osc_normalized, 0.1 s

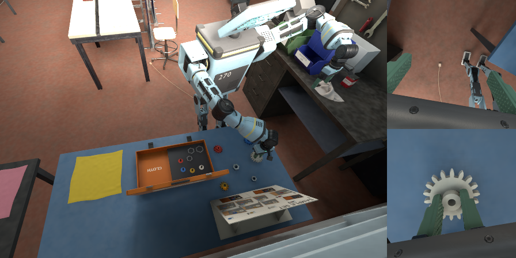R 568 -56 55, 1 -1 -100, -25 -97 1, 25. L 440 406 378, 0 0 -100, 0 -100 0, 110. Base. Camera 790 -706 1041, -49 32 -81, 48 88 5

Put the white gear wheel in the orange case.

[-0.046, -0.108, 0.068, 0.000, 0.000, 0.000, 0.72, 0.000, 0.000, 0.000, 0.000, 0.000, 0.000, -1.00, 0.000, 0.000, 0.000]
